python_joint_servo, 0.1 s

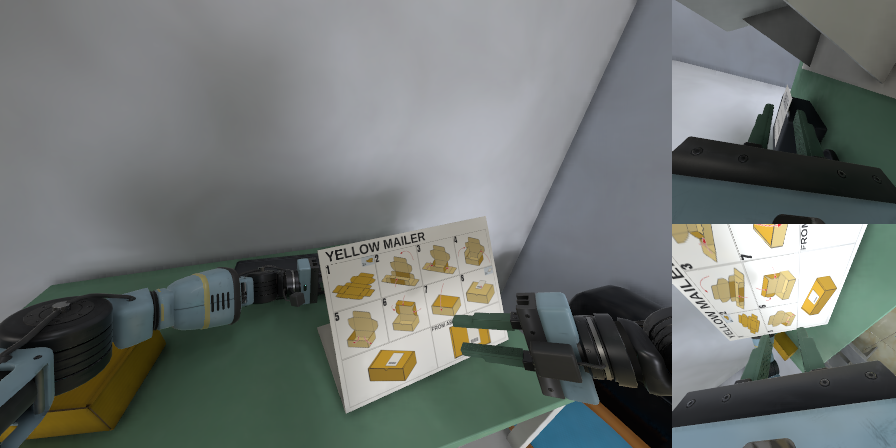R joints 85 73 -55 133 94 -40 94, 446 -162 192, 39 77 -51, -42 -34 -84, 34. L joints 103 30 -100 68 19 32 -28, 670 41 92, 36 -93 -9, -7 6 -100, 28. Torso joints 405. Base. Camera 205 10 499, 88 10 -47, 11 -99 0
right.servo_j([1.489, 1.268, -0.959, 2.325, 1.647, -0.704, 1.639])
right.gripper.move(0.034)
left.servo_j([1.794, 0.531, -1.744, 1.191, 0.332, 0.558, -0.493])
left.gripper.move(0.028)
torso.move(0.405)
base.move(0.000, 0.000, 0.000)

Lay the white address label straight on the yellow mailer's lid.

right.servo_j([1.489, 1.268, -0.959, 2.324, 1.648, -0.703, 1.637])
left.servo_j([1.749, 0.463, -1.712, 1.119, 0.340, 0.571, -0.512])
